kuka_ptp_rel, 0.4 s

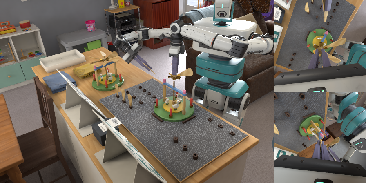R joints 67 74 -58 88 -42 94 -32, 407 -287 256, -14 80 -58, -72 32 62, 3. L joints 103 -5 -78 76 -78 100 13, 398 -105 279, -2 -5 -100, -94 -33 3, 15. Torso joints 386. Base. Camera 1406 550 889, -62 -59 -52, -66 75 -7

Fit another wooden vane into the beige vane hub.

R: PTP_REL {A1 -7.06, A2 1.26, A3 0.64, A4 7.91, A5 12.56, A6 -13.81, A7 3.25}
R: GRIP(0.1)
L: GRIP(0.3)
